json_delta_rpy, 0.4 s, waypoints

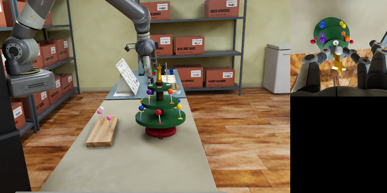R 570 -280 332, 19 6 -98, 72 67 18, 25, tips 0 -25 176, 30 100 173, 0 23 179, -30 100 174. Base. Camera -308 -1205 580, 65 71 -28, 73 -68 -4

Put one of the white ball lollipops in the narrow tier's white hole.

{"arm": {"position": {"x": -1.7, "y": 0.2, "z": 3.2}, "rotation": {"roll": -0.9, "pitch": -0.8, "yaw": 0.0}, "grip": 0.24, "thumb": {"thumb_x": 0.0, "thumb_y": -8.3, "thumb_z": 0.1}, "index": {"index_x": 0.0, "index_y": 6.0, "index_z": -3.5}, "middle": {"middle_x": 0.0, "middle_y": 7.9, "middle_z": 0.0}, "ring": {"ring_x": 0.0, "ring_y": 6.7, "ring_z": -3.6}}, "base": {"forward": -0.1, "left": 0.0, "turn_left": 0.0}}
